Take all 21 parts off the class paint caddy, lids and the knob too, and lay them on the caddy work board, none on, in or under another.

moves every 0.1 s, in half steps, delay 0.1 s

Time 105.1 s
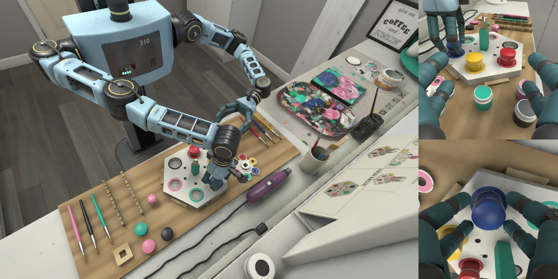C553 R521665330500600500435500424034t518475631i519525631m481525631r481475631e450606360 L531650378436521426424500565083t519550631i519450631m481451631r481549631e542634492

Rt500505500i500495500m500495500r500505500 L484498485t500491500i500514500m500514500r500487500
R493498503t500503501m500497501r500503501 L481498482t500501499i500497499m500497499r500503499
R495494503t500502501i500503501m500503501r500497501 L479498480
R495476503t500503499i500494498m500495498r500506498 L479498482m500493500
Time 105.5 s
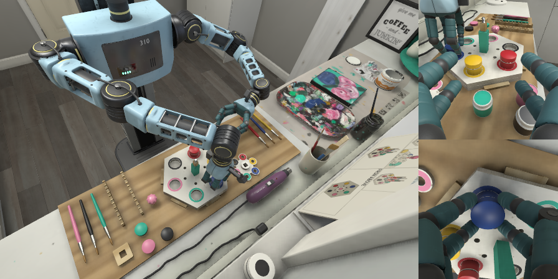C553 R520665330500600500435500424021t518481631i519518631m481519631r481481631e449606358 L529650376436521426424500565066t519543631i519460632m481460631r481541632e542635490

R495454503t500508497i500485494m500485495r500514495 L481498480r500503500
R489432516t500506497i500487495m500487496r500512496 L481498482
R481424535t500507497i500488495m500488496r500513495 L481498482
R471438570t500508497i500487495m500488495r500515494 L479498482
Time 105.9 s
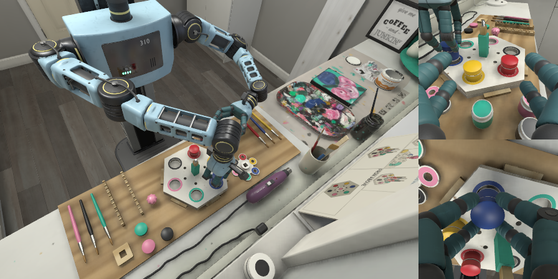C553 R520658330500600500435500424016t519483630i519515630m481516630r481483630e447603356 L526650372436521426424500565077t519547631i519453631m481453631r481547631e542637487

R459460600t500509497i500484494m500485494r500518493e446468441 L477498480
R455480612t500510496i500482492m500483492r500520491e453472455 L474500473
R456490606t500511496i500481492m500482492r500520491e471480472 L470500466
R468494573m500482492e486490487 L458498452
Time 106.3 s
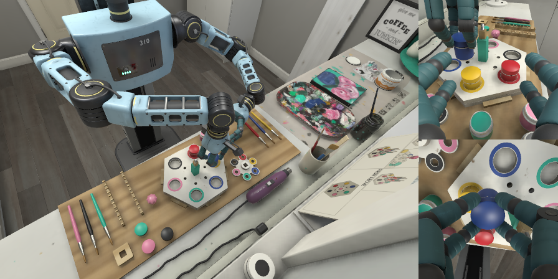C553 R515650345501600499435500424014t519485629i519515630m481515630r481483630e438596345 L523650368436521426424500565077t519547631i519453631m481453631r481547631e542639484

R482498541r500520491e493502495 L448498442
R491498517t499509496e502500500 L449498444
Re502502500 L457498456
L474498475
